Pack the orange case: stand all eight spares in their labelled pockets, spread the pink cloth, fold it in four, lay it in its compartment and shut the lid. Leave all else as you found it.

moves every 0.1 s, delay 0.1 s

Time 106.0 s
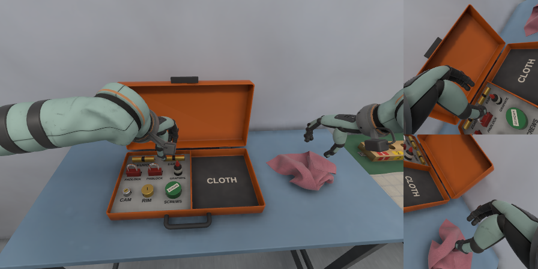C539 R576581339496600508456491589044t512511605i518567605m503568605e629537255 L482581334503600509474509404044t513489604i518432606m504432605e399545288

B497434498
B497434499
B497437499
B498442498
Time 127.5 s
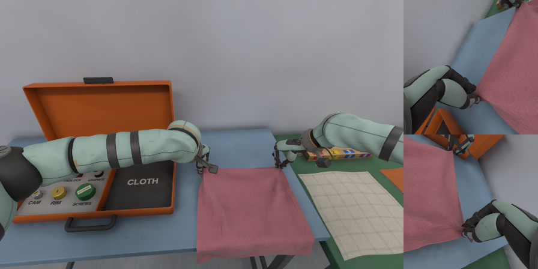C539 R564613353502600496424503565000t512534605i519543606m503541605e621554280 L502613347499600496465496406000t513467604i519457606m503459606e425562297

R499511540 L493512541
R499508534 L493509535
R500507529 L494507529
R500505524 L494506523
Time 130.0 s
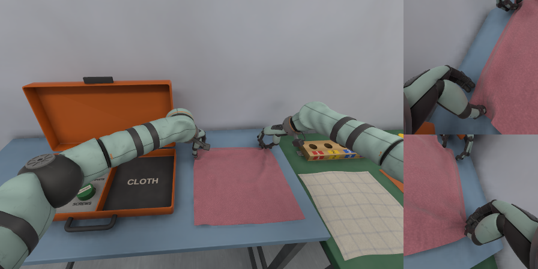C539 R563620378500600500424501565000t514542597i517552603m504555603e603564295 L500620372500600500465500406040t512488605i518436605m503435605e439567298

R506469492500504500500t498468507i501517502m500515502 L496470491500499500500t500503500
R509469483500508500500t498469506i501517502m500514502 L493467482500497500500t500499500
R511475473500512500500t499480502 L492473470500496500500
R511482465500515500500i500504500 L491481462500495500500e473487497
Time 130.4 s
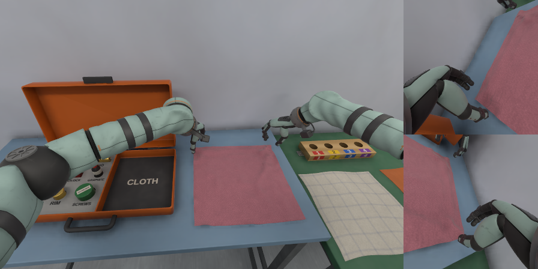C540 R566609374501600500428500569038t513517604i518567605m504568605e609557291 L498609369500600500467500406052t512494605i518430605m503430605e433562298

R511486462500516500500e527475470 L490485459500494500500e474487495
R511487462500516501500 L489487459499494500500e478488495
R511486461500516501500 L490487459499494500500
R511487462499516500500 L490488461499495500500
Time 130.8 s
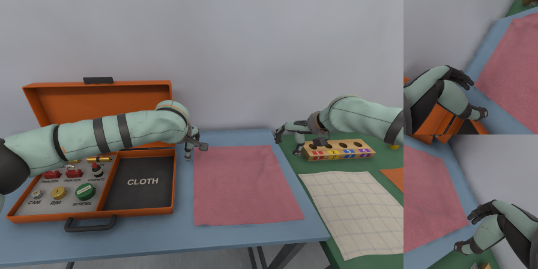C539 R571603360500600501446499584050t513508604i518571605m504571605e622546278 L494602352501600501475501403051t512493604i518429605m503430605e420556297

R510488468499514500500 L492489468499496500500
R507491476499511500500 L494492477499497501500
R504495486 L497495487
L499498496499499500500
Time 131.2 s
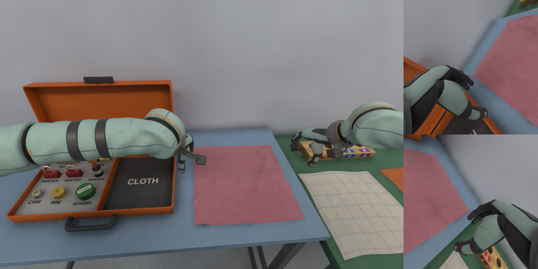C539 R576598346500600501465499594050t513508604i518571605m504571605e628539266 L491598339500600501481501402050t512492604i518429605m503430605e415551295

R499498499500500500500
hold
L499498498
hold
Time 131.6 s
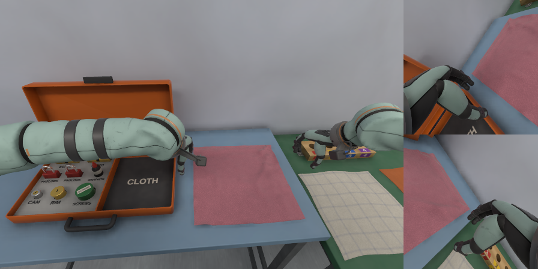C540 R576598345500600500466500594050t513508604i518571605m504571605e629538265 L491598338500600500482500402050t512492604i518429605m503430605e414551294

hold
hold
hold
hold
R490509502500506500500t500504500i500497500m500499500 L508509502500494500500t500498500i500501500
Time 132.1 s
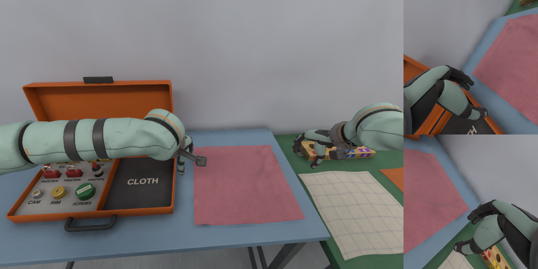C539 R576598345500600500466500594050t513508604i518571605m504571605e629538265 L491598338500600500482500402050t512492604i518429605m503430605e414551294

R481521504500512500500t501516498i500490499m500495499 L516520506500488500500t501489500i500507500m500504500
R478529505500516500500t500505500i500497500m500498500 L520528508500485500500t500498500i500503500m500502500
R478531505500516500500t501516498i500489499m500493499 L520531508500484500500t500491499i500507499m500504499
R483527503500511500500t500494501i500503501m500500501 L514527505501489500500t500502500i500499500m500501500
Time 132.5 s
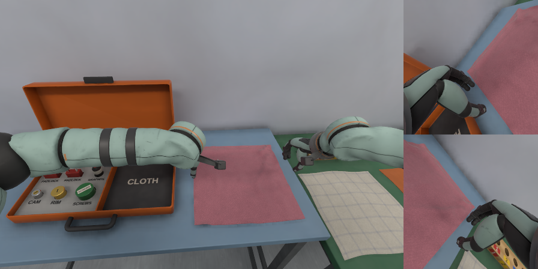C539 R569608347500600500484500599037t513517604i518565605m504568605e626543272 L498608341500600499500499400042t513487605i518434605m503432605e424554298

R490522501501505500500m500501500 L507522502501495499500t500502500
R495519499501502500500 L502520500501498499500
R497517498m500501500 L501518498
R498510499 L500510499
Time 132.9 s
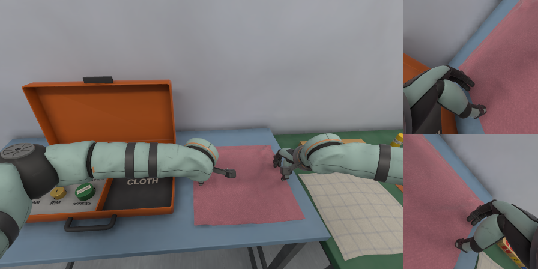C539 R565619348500600500492500600042t513513605i518567606m504568605e622551278 L502618342500600500508500400043t513488604i518433605m503433605e432561299

hold
Rt500499500 L499500499m500499500
R500501499
Rt500505500i500495500m500495500 Lt500495500i500505500m500505500
hold
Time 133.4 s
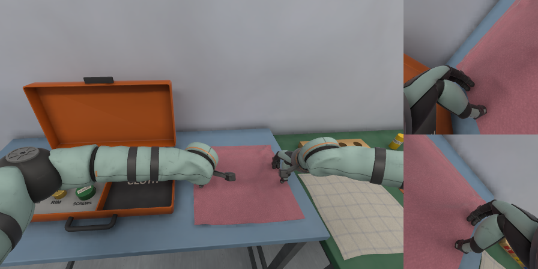C539 R565620348500600501492499600043t513512605i518567606m504567605e622553279 L502620343500600500508500400043t513488604i518433605m503433605e432563299

Ri500495500 Li500505500
Rt500505500i500494500m500495500 Lt500496500i500505500m500504500
Ri500494500 Lt500496500i500504500m500504500
Rt500505500i500494500m500495500 Lt500496500i500504500m500504500
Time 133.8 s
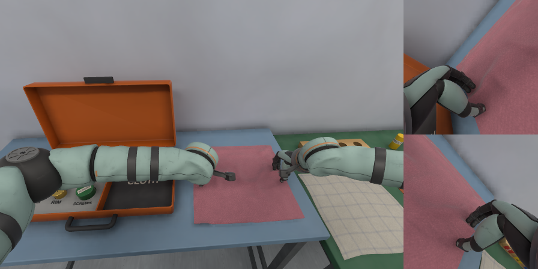C539 R565620348500600500492499600033t512515605i518561606m504561605e622553279 L502620343500600500508500400033t513485605i518439605m503439605e432563299

Rt500505500i500493500m500496501 Lt500495500i500504500m500504500
Rt500505500i500493500m500496501 Lt500495500i500505500m500504500
Rt500505500i500493500m500495500 Lt500495500m500504500
Rt500506500i500493500m500494500 Lt500495500i500505500m500504500
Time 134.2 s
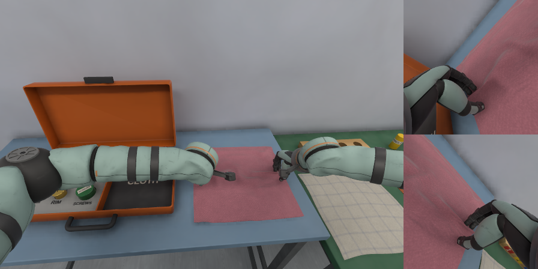C539 R565620348500600501492499600023t512519605i518554606m504556605e622553279 L502620343500600500508500400025t513481605i518444605m503444605e432563299

Rt500506500i500493500m500495500 Lt500495500i500505500m500504500
Rt501506500i500493500m500495500 Lt500495500i500505500m500504501
Rt501506500i500492499m500495500 Lt500495500i500505500m500504501
Rt500507500i500492498m500495500 Lt500494500i500505500m500505500
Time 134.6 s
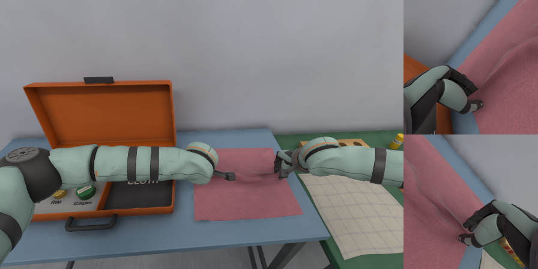C539 R565620348500600501492499600012t512524605i518547607m504550605e622553279 L502620343500600500508500400015t513476605i518450605m503448605e432563299

Rt500508500i500492498m500494500 Lt500494500i500505500m500505500
Rt500502499m500495500 Lt500494500i500506500m500505500
Rm500495500 Lt500493500i500506500m500505500
Rm500494500 Lt500493499i500506499m500505500
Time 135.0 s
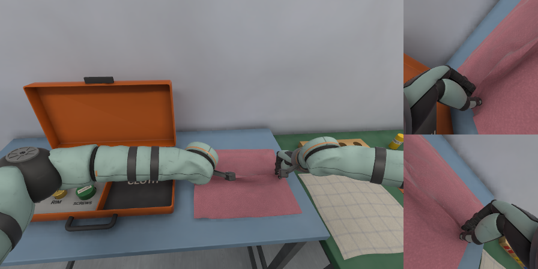C539 R565620348500600500492500600002t512528605i518540605m504544606e622553280 L502620343500600500508500400004t512471605i518455606m503454605e432563299

Rt501504499m500498499 Lt500493499i500506498m500505500
Rt502518495i498491496m500497498 Lt500497499m500506499
Rt504531487i497483491m501494495 Lt501490497i499506498m500503498
Rt506538479i497477485m501490493 Lt503475490i498515493m501507495
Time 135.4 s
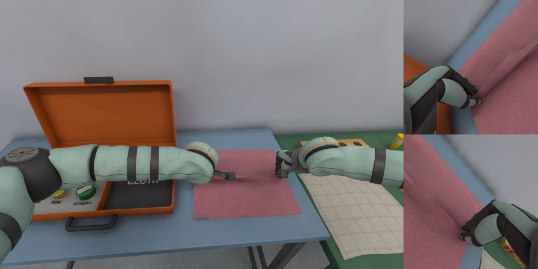C539 R565620348500600500492500600000t512527605i516539604m504541605e622553279 L502620343500600500508500400001t512471606i518458605m503457606e432563299

Lt505464481i497523488m501511493
Lt506461477i497526485m501512493
Lt506461477
hold
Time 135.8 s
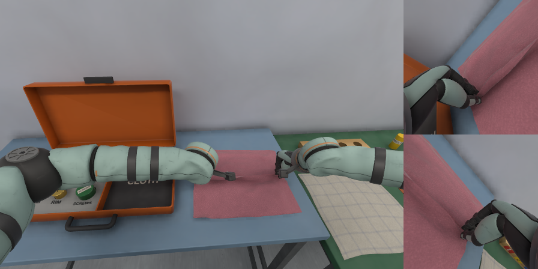C539 R565620348500600500492500600000t512530604i518539604m503540604e622553279 L502620343500600500508500400000t513469605i518458605m505457605e432563299

R500493499 L499493499
R500480499e499487500 L499480499
R499465502 L499465502
R498454506t506535480 L498454506
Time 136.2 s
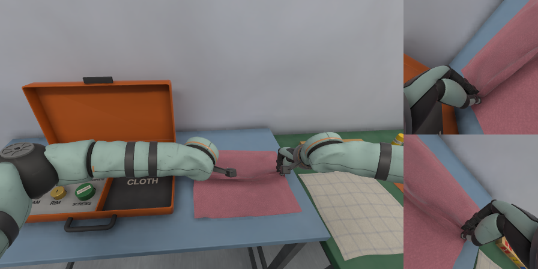C539 R565615348500600500492500600000t512530604i518539605m503540604e622550278 L502615343500600500508500400000t513469605i518458605m505457605e432561299

R498451513 L498452512
R497453521 L497454521
R497457528 L497457529
R497460533500500499500 L497459533
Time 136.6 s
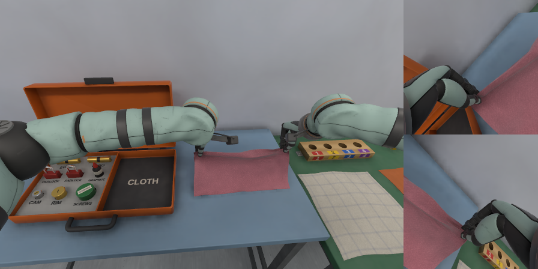C539 R564595356500600500492500600000t512530604i518539605m503540604e620542280 L501595351500600500508500400000t513469605i518458605m505457605e432550300

R497465530 L497465530
R497471523 L497472523
R498480514 L498481513
R498490505 L499491504
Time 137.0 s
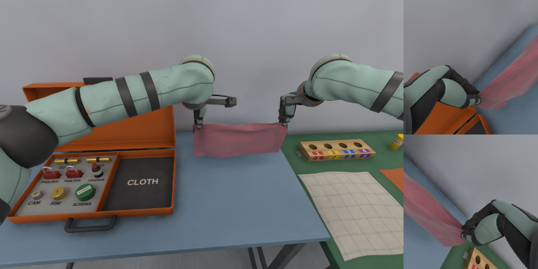C539 R563582368500600500492500600000t512530604i518539605m503540604e614539286 L500582363500600500508500400000t513469605i518459605m505457605e437544300

hold
hold
hold
hold
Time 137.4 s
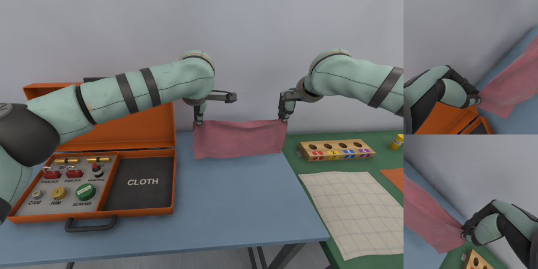C539 R563580369500600500492500600000t512530604i518539605m503540604e612538288 L500581364500600500508500400000t513469605i518459605m505457605e438543300

hold
R499499499
hold
L499499499
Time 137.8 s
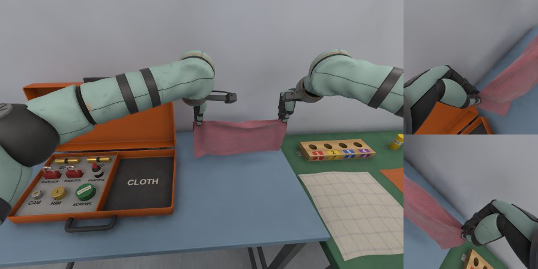C539 R563581369500600500492500600000t512530604i518539605m503540604e612539287 L500581364500600500508500400000t513469605i518458605m505457605e438543300

hold
hold
hold
hold
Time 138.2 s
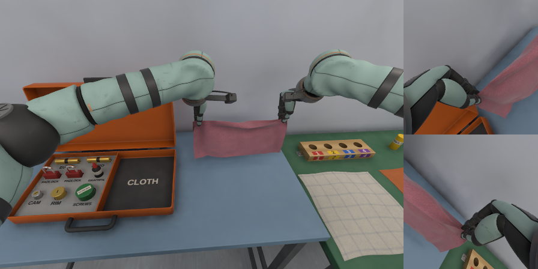C539 R563581369500600500492500600000t512530604i518539605m503540604e612539288 L500581364500600500508500400000t513469605i518458605m505457605e438543300

hold
hold
R500511491 L499511492
R500525483 L500525483
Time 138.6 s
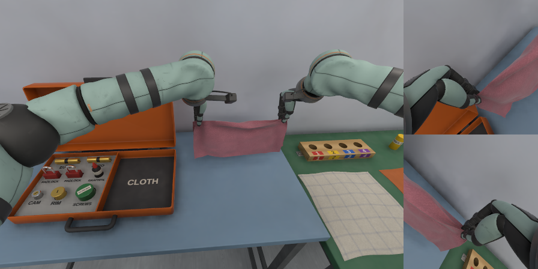C539 R563581369500600500492500600000t512530604i518539605m503540604e612539288 L500581363500600500508500400000t513469605i518458605m505457605e438543300

R501534475504497501500i496476485 L501533474504503500500
R502537467508495501500 L501537467508505500500
R502537461510493502500 L501538461511507500500
R502536459512492502500t506535480m502490494 L501536458512508500500
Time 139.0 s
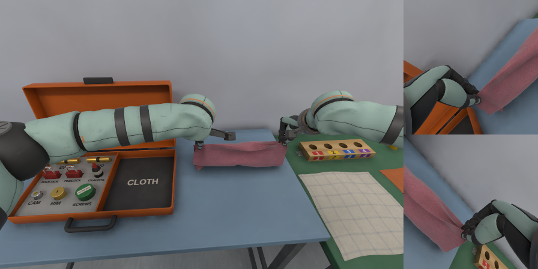C539 R564597357499600509487491599000t511531604i518539605m503540604e620543280 L501597352500600509503509400000t513469605i518458605m505457605e431551299

R502534459512491502500 L501534459512508500500
R502531462512491502500 L501531462511508500500e491525496
R502526466512493503500e513510476 L501527466511508499500e493524495
R502521470512494503500t507535480 L501522470511507498500e495524494
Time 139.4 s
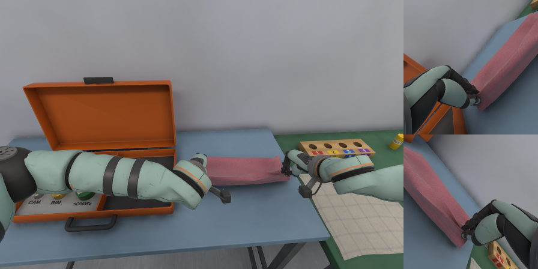C539 R566612341493596526476473593000t511531604i518539604m502540604e629549267 L502612335503596527490527404000t513469605i518458605m505457605e425561298

R502517474511494503500 L500517474511505498500e497522494
R501514477509494503500m502490494 L500515477510504499500
R500507487506496501500 L500508486506503499500
R500501496502499500500m502489494
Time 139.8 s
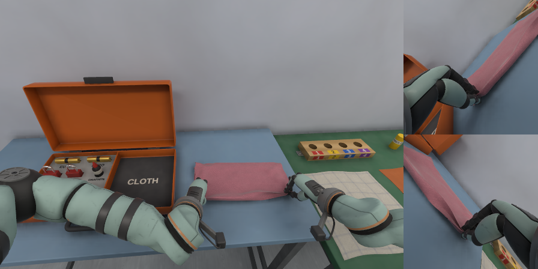C539 R566619331486591539470458586000t511531604i518539604m503540604e633553258 L503619325507591541484542411000t513469605i518458605m505457605e423572295

L499500500
Rt507535480
hold
hold
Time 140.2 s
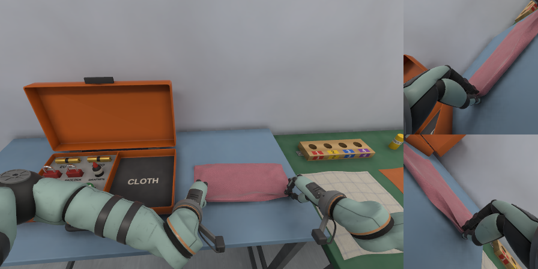C539 R567619330486591540470458585000t510532604i518539604m503541605e634553257 L503619325508590542484543411000t513469605i518458605m505457605e423573295

Rt507533482i496478486m501489494 Lt505463479i497524486
Rt505522490i498489494m501496497 Lt503475488i498513493m499504496
Rt504503498i500509501m500508500 Lt501496497i500496499m499493499
Rt503491501i500517502m500514500 Lt500509499i499485500m499487500
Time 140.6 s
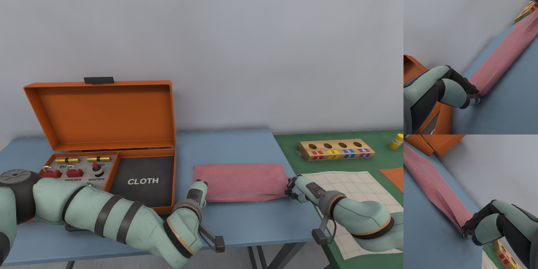C539 R567619330486591540470458586000t510532604i518539604m504543605e634553257 L503619325508590542484543411000t513469605i519458606m505456605e423573295

Rt504488501i500521501m500514500 Lt499511500i498484500m499487501
Rt503486502i499515500m500511501 Lt499512501i499487500
Rt502486502i500505500m500504501 Lt500512501i500495500m500496500
Rt502487502i500499500 Lt500511501i501500500
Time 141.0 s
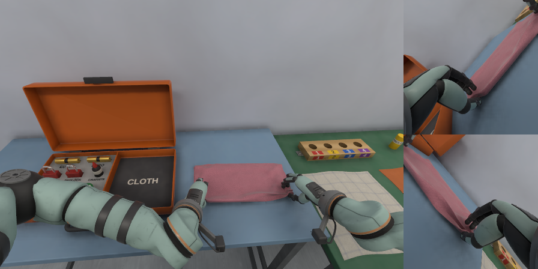C539 R567619331486591540470458585018t513528603i518559605m504558605e634553257 L503619325508590542484543411018t513473603i518442605m503443605e423573295

R500496499499499499500t502483502i500501500m500502500 L498496498499501501500t500514501i500499500m500498500
R503486497497496498500t502476501i500507500m500508500 L496486496496504501500t500520500i500493500m500492500
R505477497494493497500t501471499i500513500m500513500 L494477496493507502500t500525499i500487500m500487500
R504474501493490496500t499485499i500512500m500512500 L494474500493510503500t500513500i500488500m500488500e485462502
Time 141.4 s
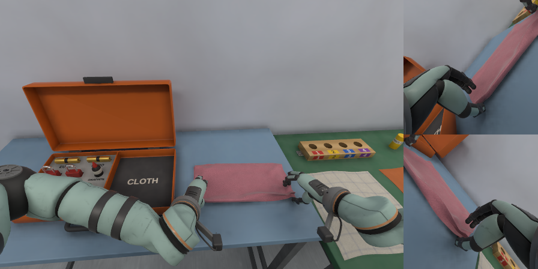C539 R568616329486592536465462586039t515510605i518562606m504562606e634550256 L502616324509592538479539410037t513488604i518439605m504438605e421570295

R501476506493488496500t498499500 L496476506493512503500t500502501
R499479512493486495500t498507501 L498479512493514503500t500495501
R497482517494485495500 L499482517493515504500
R495483519495485495500 L500483519493515504500
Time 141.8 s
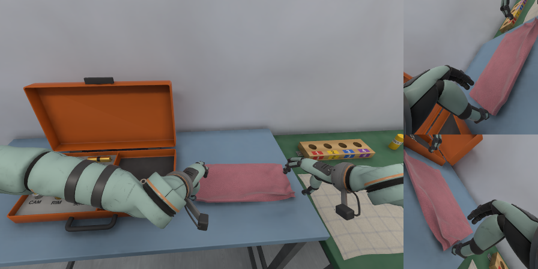C539 R568607334487596523447474581055t513504605i518571606m504572606e632539256 L501607328510596526460527412053t513495605i518429605m504429605e415555295

R495482519495486495500t500502500 L501483518493515504500
R495481518494485495500 L500483518493515504500
R494482517494484496500 L500483518494515503500
R493483516494485496500 L501483517494514503500
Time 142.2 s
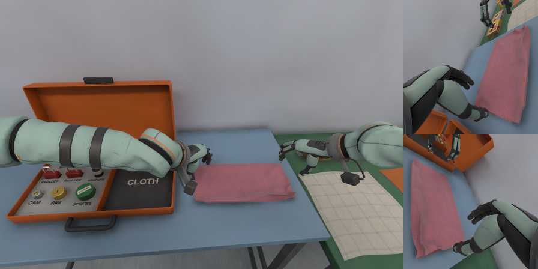C539 R567600342490599512429485569052t513507605i518572606m504572606e628535264 L501600336508599513440515421052t513493605i518429605m504428605e414543294

R494485514495487496500e488500522 L501485515495512503500
R496490507 L500491508498507501500e507490501
R498496501500498500500 L499496502e502496500
L499497498500501500500
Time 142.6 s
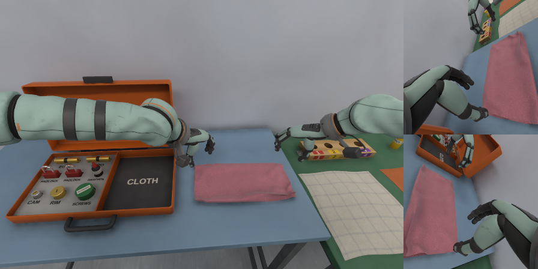C540 R565595346493600505419491558052t513507605i518572606m504572606e624535271 L502595341507600506429509430052t513493605i518429605m504428605e416535293

R499498498500500500500 L499499497
hold
hold
R488504502500494499500t500502500i500497500m500497500 L510504495500507501500t500497500i500503500m500503500
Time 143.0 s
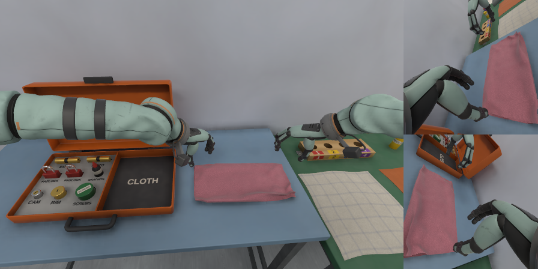C539 R565595347493600505419491558052t513507605i518572606m504572606e624535272 L502595341507600506429509430052t513493605i518429605m504428605e416535294

R477509504500487498500t500504500m500498500 L522509490500514502500t500491500i500506500
R472512506499483498500t501516498i500490499m500494499 L528512489499517502500t500498500i500502500m500502500
R470513507499482498500t500501500i500499500m500499500 L529512488499518502500t500491499i500506499m500504499
R470512506500482497500t500498500 L529512488499519502500t500502500i500499500m500501500
